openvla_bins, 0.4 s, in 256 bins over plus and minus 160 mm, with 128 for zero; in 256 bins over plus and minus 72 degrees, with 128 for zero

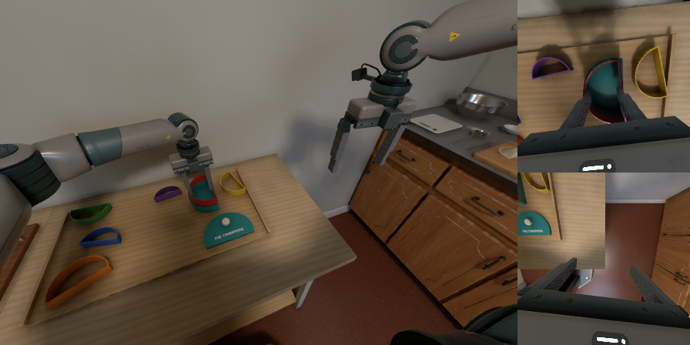R 258 -25 506, 0 75 66, 97 -15 17, 128. L -221 63 733, 1 75 66, 91 -28 31, 62. Base. Camera 597, 0 -75 -66

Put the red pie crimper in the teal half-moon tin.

128 128 128 128 128 128 255 128 126 127 128 132 132 132 128 128 128
